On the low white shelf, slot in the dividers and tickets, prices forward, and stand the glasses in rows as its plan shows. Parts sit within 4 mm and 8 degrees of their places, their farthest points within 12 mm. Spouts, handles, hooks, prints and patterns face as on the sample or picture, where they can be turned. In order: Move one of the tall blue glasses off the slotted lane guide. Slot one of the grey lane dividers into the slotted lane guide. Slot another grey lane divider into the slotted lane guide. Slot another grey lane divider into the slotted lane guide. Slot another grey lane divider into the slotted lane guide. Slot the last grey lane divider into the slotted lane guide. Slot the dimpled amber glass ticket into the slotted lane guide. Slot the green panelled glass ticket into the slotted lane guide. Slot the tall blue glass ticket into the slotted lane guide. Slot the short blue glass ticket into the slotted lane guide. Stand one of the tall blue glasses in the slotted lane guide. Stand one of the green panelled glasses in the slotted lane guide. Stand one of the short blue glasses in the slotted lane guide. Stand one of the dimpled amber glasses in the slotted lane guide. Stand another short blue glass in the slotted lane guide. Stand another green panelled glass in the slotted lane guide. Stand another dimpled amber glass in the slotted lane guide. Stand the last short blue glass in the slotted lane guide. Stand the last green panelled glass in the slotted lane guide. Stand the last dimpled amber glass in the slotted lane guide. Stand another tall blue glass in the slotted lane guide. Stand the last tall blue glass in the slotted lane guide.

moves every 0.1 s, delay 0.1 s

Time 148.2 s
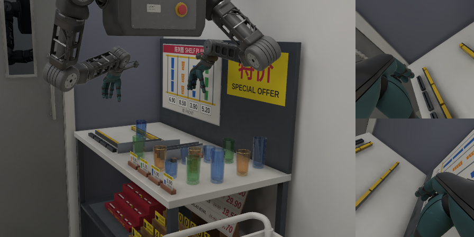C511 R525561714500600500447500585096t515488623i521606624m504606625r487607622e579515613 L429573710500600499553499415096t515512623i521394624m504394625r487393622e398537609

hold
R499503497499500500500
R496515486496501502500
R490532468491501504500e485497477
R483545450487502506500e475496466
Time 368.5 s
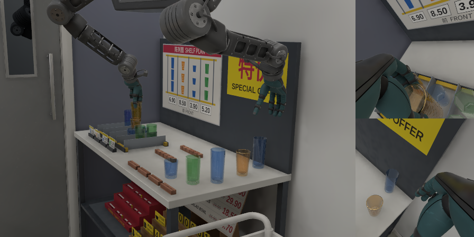C511 R577563580476597503566514574096t515488623i521606624m504606625r487607622e507492503 L452582720500600499489499401044t515484625i524426625m506425625r490458556e384476671

L471520545500488500500
L474527541500489500500
L479537531500492500500
L485542523501494501500
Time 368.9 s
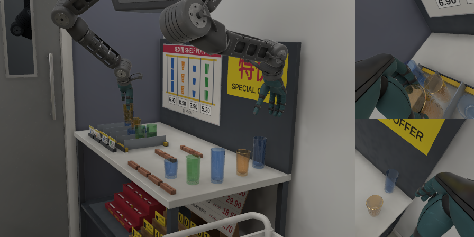C511 R577563580476597503566514574096t515488623i521606624m504606625r487607622e507492503 L441589739501600499506499400044t515484625i524426625m506425625r490458556e387481673

L492541512
L497533504500499500500
L499519501500500500500
hold
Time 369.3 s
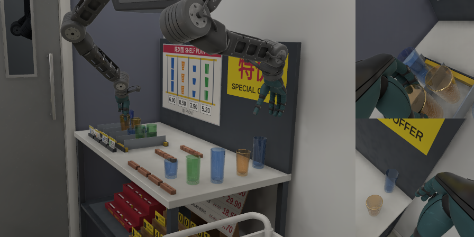C511 R577563580476597503566514574096t515488623i521606624m504606625r487607622e507492503 L436605745500600499511499401044t515484625i524426625m506425625r490458556e396494670

hold
hold
hold
L500502500
L500505501
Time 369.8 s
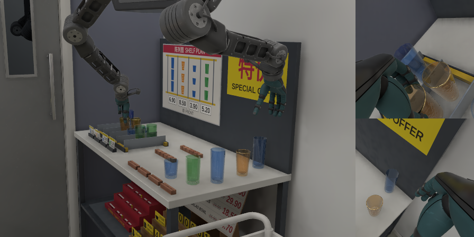C511 R577563580476597503566514574096t515488623i521606624m504606625r487607622e507492503 L436606745500600499511499401044t515484625i524426625m506425625r490458556e397496670

L500507500501500500500
L501506500t501486498i499506499m500507498r500499500
L500504500t500495500i500502500m500502500r500499500
Lt500501500i500499500m500499500r500501500
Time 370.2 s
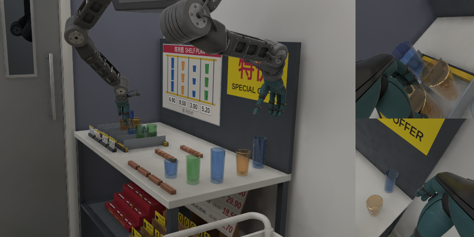C511 R577563580476597503566514574096t515488623i521606624m504606625r487607622e507492503 L436609745500600500511500401044t515485625i524426625m506425625r490457556e399498669

Lt500503500i500497500m500497500r500501500
Lt500505500i500495500m500495500
Lt500508500i500490500m500491500r500501504
Lt500504500m500494500r500502506
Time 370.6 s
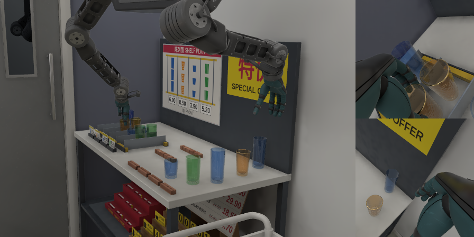C511 R577563580476597503566514574096t515488623i521606624m504606625r487607622e507492503 L436609746500600500511500401051t515488625i524423625m506421625r490458556e399498669

Li499495500r500501508
hold
Lr500500504
hold
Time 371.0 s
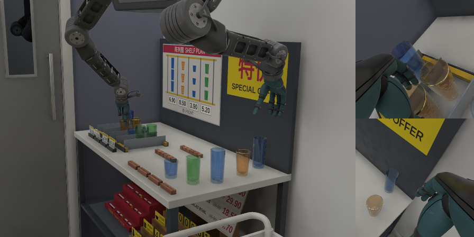C511 R577563580476597503566514574096t515488623i521606624m504606625r487607622e507492503 L436609746500600500511500401062t515492625i524415625m506415625r490460564e399498669

hold
L500489499e493490505
L502479496t500503500i500497500m500496500
L505474487500501500500
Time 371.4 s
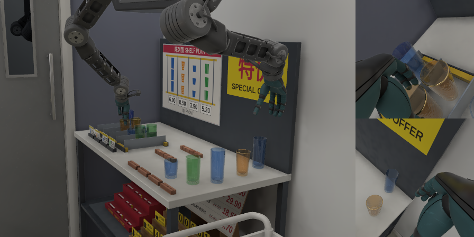C511 R577563580476597503566514574096t515488623i521606624m504606625r487607622e507492503 L437606745500600500511500401062t515492625i523415625m506415625r490460566e398497669

L511479474499502500500m500497500
L517485460499503500500
L521491451500504500500e487494485
L523497444500504500500e490500481
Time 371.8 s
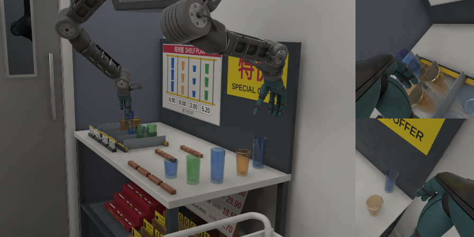C511 R577563580476597503566514574096t515488623i521606624m504606625r487607622e507492503 L442599734500600500509500400068t515495625i523412625m507412625r490460566e391490667

L523500443500504500500e494504479
L524501444500504500500e496507477
L524502444500504500500e498509476
L524502444499504500500
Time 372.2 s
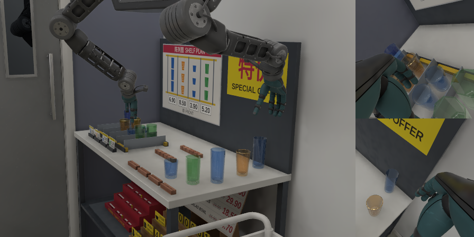C511 R577563580476597503566514574096t515488623i521606624m504606625r487607622e507492503 L451598711500600500503500400068t515495625i523412625m507412625r490460566e388491659

L523502444499504500500
L523502444500504500500
L523502444500504500500e505511473
L524502444500504499500e506510475
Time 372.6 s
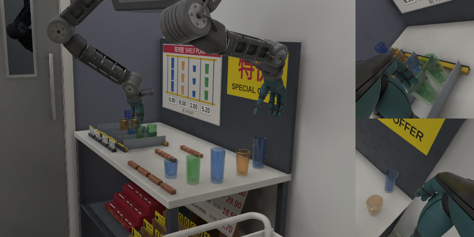C511 R577563580476597503566514574096t515488623i521606624m504606625r487607622e507492503 L460599689500600500497500400068t515495625i523412625m507412625r490460566e388495648

L523501445500505500500
L523502443500504500500
L524502444499504500500
L524502444499504500500e512511473
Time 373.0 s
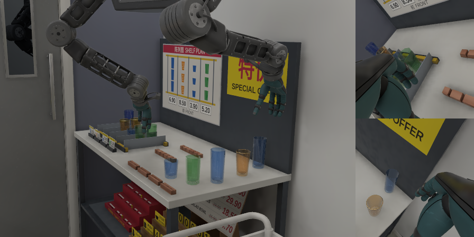C511 R577563580476597503566514574096t515488623i521606624m504606625r487607622e507492503 L470600666500600500492500400068t515495625i523412625m507412625r490460566e391500637

L523501445500504500500e513510474
L523501444500504499500e514510473
L523502444500504500500e516509472
L523503444500504500500
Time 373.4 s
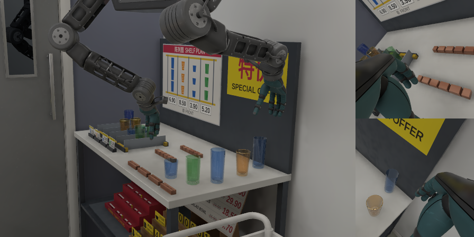C511 R577563580476597503566514574096t515488623i521606624m504606625r487607622e507492503 L479600644500600500486500401068t515495625i523412625m507412625r490460566e397504626

L524503444500504500500
L523504444499504500500
L523504445499505500500
L523507446499505500500
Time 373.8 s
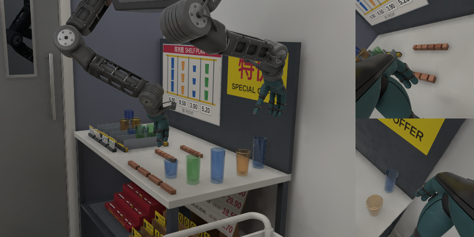C511 R577563580476597503566514574096t515488623i521606624m504606625r487607622e507492503 L489601622500600500481500402068t515495625i523412625m507412625r490460566e405507615

L521510448500504500500
L517513460
L511514474500502500500
L505509489
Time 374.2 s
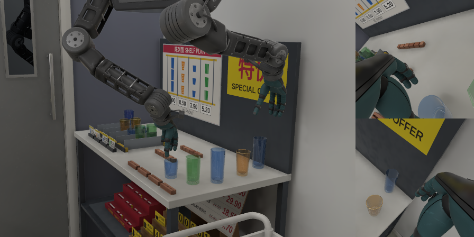C511 R577563580476597503566514574096t515488623i521606624m504606625r487607622e507492503 L497605604500600500476500403068t515495625i523412625m507412625r490460566e416510605

L501504496
hold
hold
hold
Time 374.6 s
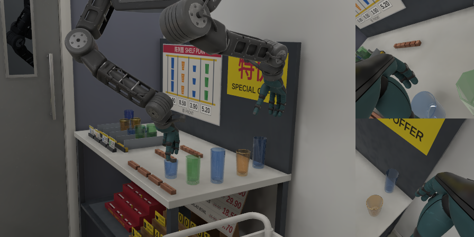C511 R577563580476597503566514574096t515488623i521606624m504606625r487607622e507492503 L497607602500600500475500403068t515495625i523412625m507412625r490460566e418511604

L499508500
L499516500499500499500
L500520501
L500518500
L500511500
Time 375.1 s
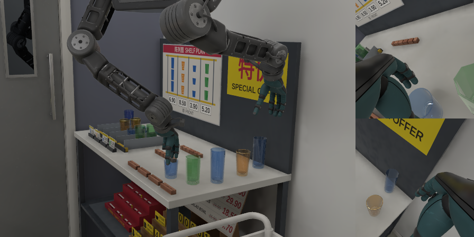C511 R577563580476597503566514574096t515488623i521606624m504606625r487607622e507492503 L497612602501600499475499403068t515495625i523412625m507412625r490460566e420512605

hold
L500500500
Lt500496500i500504500m500505500
hold
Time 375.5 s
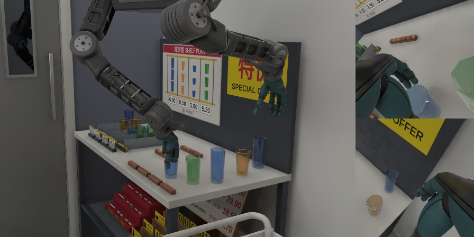C511 R577563580476597503566514574096t515488623i521606624m504606625r487607622e507492503 L497615602501600499475499403068t515495625i523412625m507412625r490460566e422513605

Lt500496500i500505500m500505500
Lt500496500i500505500m500505500
Lt500496500i500505500m500505500
Lt500496500i500505500m500505500
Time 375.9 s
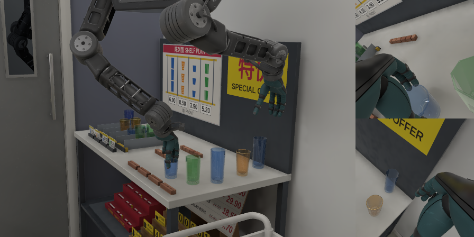C511 R577563580476597503566514574096t515488623i521606624m504606625r487607622e507492503 L497615602501600499475499403056t515489625i523419625m506419625r490460566e422513605

Lt500496500i500505500m500505500
Lt500496500i500505500m500505500
Lt500496500i500505500m500505500
Lt500497500i500501500m500501500
Lt500490499i500503500m500503499r500500498
